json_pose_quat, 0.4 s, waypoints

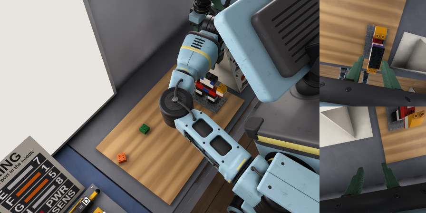R 603 -259 936, 0 0 -100, 2 100 0, 41. L 466 -110 926, 0 0 -100, -5 -100 0, 41. Base. Camera 153 535 1741, 37 -41 -83, -79 -61 -6
{"right": {"position": [0.603, -0.259, 0.936], "rotation": [0.001, 0.012, 1.000, 0.001], "gripper": 0.041}, "left": {"position": [0.466, -0.110, 0.926], "rotation": [0.000, 1.000, -0.023, 0.000], "gripper": 0.041}, "base": [0.000, 0.000, 0.000]}

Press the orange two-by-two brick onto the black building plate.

{"right": {"rotation": [0.001, 0.008, 1.000, 0.004]}, "left": {"position": [0.487, -0.028, 0.925], "rotation": [0.000, 0.997, -0.075, -0.002]}, "base": [-0.001, 0.000, 0.000]}
